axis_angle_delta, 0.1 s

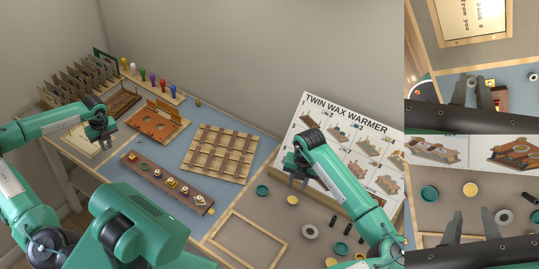R 602 -278 131, 0 0 -100, 0 -100 0, 32. L 566 449 64, 1 0 -100, 83 -56 1, 16. Base. Camera -198 -264 1166, 63 26 -73, 37 -93 -1

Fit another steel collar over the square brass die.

right position: 0.0 0.0 0.0; rotation: 0.98 0.22 -0.04 0.1
left position: 0.3 -2.7 1.8; rotation: 0.00 0.01 -1.00 9.5; gripper: 0.0
base: 0.0 0.0 0.0
